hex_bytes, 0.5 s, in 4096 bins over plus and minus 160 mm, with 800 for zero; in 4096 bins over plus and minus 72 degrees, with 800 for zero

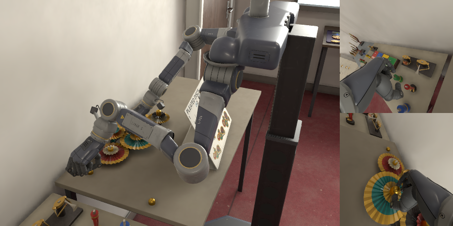R -148 869 1303, 0 100 -1, -92 0 -38, 11, tips 17 28 107, 17 65 109, 7 43 74, -10 40 66, -21 39 60. L -273 732 863, 1 100 0, 83 -1 56, 19, tips 16 -23 107, 17 -71 108, 6 -43 74, -10 -40 66, -21 -39 59. Base. Camera 1735, 0 50 86, 100 0 0

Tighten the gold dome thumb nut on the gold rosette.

8017F480E80C7F39EBFFF80281D7E280E7B77D68008007D88018067E08057FD7E9800800800800800800CCD800800800800800800800800800800800800800800800800800800
